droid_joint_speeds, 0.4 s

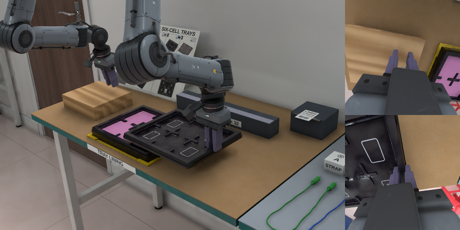R joints -40 23 5 111 -48 -62 57, 164 -319 73, 0 0 -100, -2 -100 0, 15. L joints -33 -2 14 113 -24 -68 11, 268 299 102, 21 0 -98, 0 -100 0, 24. Torso joints 653. Base. Camera -727 -1087 732, 62 66 -42, 70 -71 -7

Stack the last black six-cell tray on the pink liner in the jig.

[0.13, 0.03, -0.76, 0.10, 0.77, -0.31, -0.12, 1.00, 0.00, 0.00, 0.00, 0.00, 0.00, 0.00, 0.00, 0.75, 0.000, 0.000, 0.000, 0.000]
